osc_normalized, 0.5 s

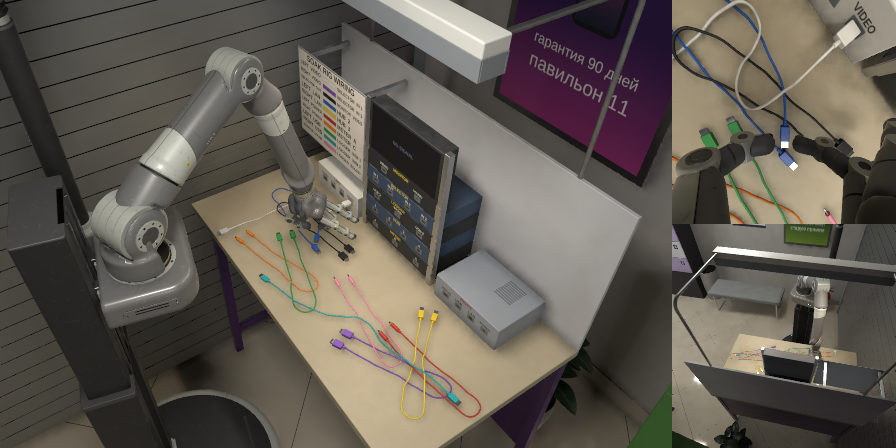R 550 296 49, 20 14 -97, 85 -52 10, 20, tips 0 -23 157, 30 124 157, 0 21 160, -30 124 157. Camera 146 -994 1338, 25 68 -69, 94 -35 0

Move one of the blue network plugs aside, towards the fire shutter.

[-0.003, -0.006, -0.072, -0.007, -0.003, 0.000, 0.73, 0.000, 0.000, 0.000, 0.000, 0.000, 0.000, 0.000, 0.000, 0.000, 0.000, 0.000, 0.000]
